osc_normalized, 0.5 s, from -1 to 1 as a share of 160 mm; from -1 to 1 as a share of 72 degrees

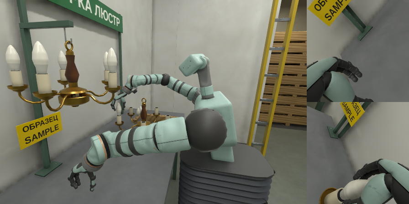R 621 -18 214, 0 -1 -100, 86 52 0, 41, tips 13 13 104, 20 66 105, 6 66 105. L 498 482 86, 0 -1 -100, -100 0 0, 45, tips 12 -10 104, 20 -68 105, 6 -68 105. Base. Camera 162 852 498, 25 -94 -24, -97 -26 2

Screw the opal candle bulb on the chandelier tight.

[0.001, 0.004, 0.004, 0.000, -0.003, 0.583, 0.29, 0.002, 0.045, 0.000, 0.000, -0.044, 0.000, 0.000, -0.044, 0.000, 0.000, 0.000, 0.000, 0.000, 0.000, 0.000, -0.12, 0.000, 0.000, 0.000, 0.000, 0.000, 0.000, 0.000, 0.000, 0.000, 0.000, 0.000, 0.000]
